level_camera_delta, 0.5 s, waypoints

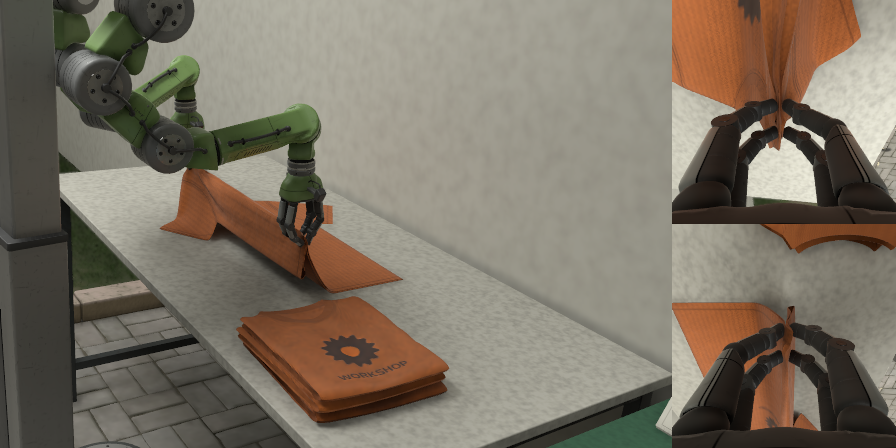R -26 630 1655, 6 100 4, -83 8 -55, 1, tips 18 -4 147, 18 13 147, -18 10 148, -18 -6 147. L -361 630 2162, 6 100 4, -83 7 -55, 3, tips 19 4 147, 18 -14 147, -18 -12 147, -18 6 147. Base. Camera 775, 3 34 94, 100 -8 0

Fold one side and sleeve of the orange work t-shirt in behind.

R540452527503500495499t500527482i500460475m500461474r500537474 L541452527504500494497t500473483i500538477m500538475r500463474
